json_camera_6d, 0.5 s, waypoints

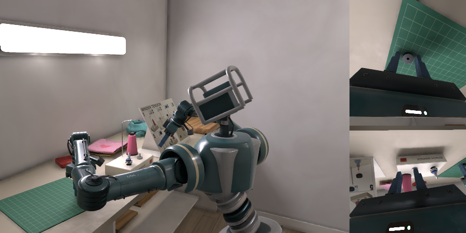R -62 129 1364, -54 79 28, -18 21 -96, 31. L -364 292 1109, -3 98 22, -49 17 -86, 40. Base. Camera 553, 3 -98 -21
{"right": {"position": [-0.062, 0.129, 1.364], "rotation": [0.820, 0.572, -0.029, -0.180, 0.210, -0.961], "gripper": 0.031}, "left": {"position": [-0.364, 0.292, 1.109], "rotation": [0.873, 0.131, -0.471, -0.488, 0.174, -0.856], "gripper": 0.040}, "base": [0.000, 0.000, 0.000]}

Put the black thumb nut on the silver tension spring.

{"right": {"position": [-0.063, 0.129, 1.364], "rotation": [0.820, 0.572, -0.029, -0.180, 0.210, -0.961], "gripper": 0.031}, "left": {"position": [-0.365, 0.292, 1.108], "rotation": [0.873, 0.131, -0.470, -0.487, 0.174, -0.856], "gripper": 0.026}, "base": [0.000, 0.000, -0.001]}
